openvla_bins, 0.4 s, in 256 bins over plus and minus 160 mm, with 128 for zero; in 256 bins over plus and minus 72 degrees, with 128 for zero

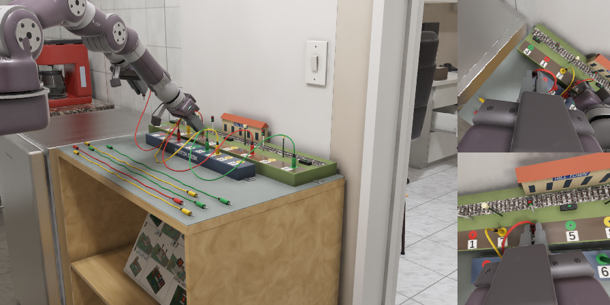R -95 -80 1546, 51 59 62, 66 20 -72, 9. L -287 -206 1575, 28 55 78, 91 11 -41, 9. Base. Camera 408, -1 -96 -27

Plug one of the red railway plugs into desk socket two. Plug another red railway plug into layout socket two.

128 130 128 128 128 128 0 128 128 128 128 128 128 0 128 128 128
